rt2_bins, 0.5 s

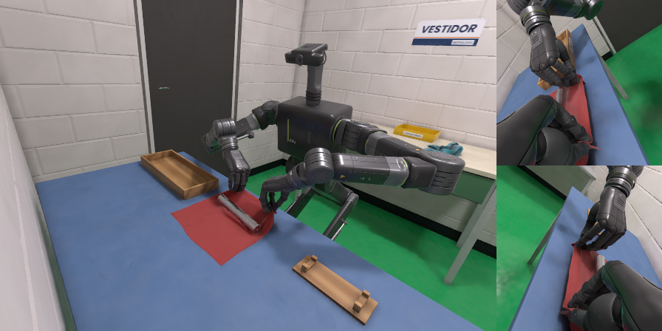R 475 29 846, 2 8 -100, 20 98 8, 0, tips 14 38 124, 22 49 125, 4 48 126, -12 47 122, -28 49 110. L 470 180 846, 2 -8 -100, -21 97 -8, 0, tips 13 -40 124, 22 -50 126, 4 -49 126, -13 -47 121, -28 -49 109. Base. Camera 980 582 1266, -63 -66 -41, -74 67 7

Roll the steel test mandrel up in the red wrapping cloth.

0 128 128 128 128 128 128 255 128 128 128 128 128 128 128 128 128 128 128 128 128 128 128 128 128 128 128 128 128 254 128 128 128 128 128 128 128 128 128 128 128 128 128 128 128 128 128 128
